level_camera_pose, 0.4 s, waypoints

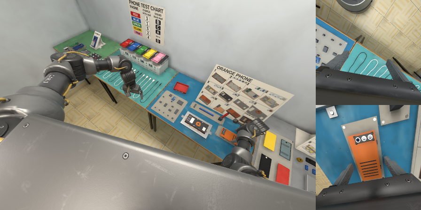R 567 795 211, 0 100 0, 58 0 82, 90. L -179 672 480, 0 100 0, -97 0 26, 110. Base. Camera 841, 0 86 51, 100 0 0
R642699303500600500558500582090 L455668370500600500403500526110 B500500500

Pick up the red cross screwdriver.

R636685336500600500524500597090
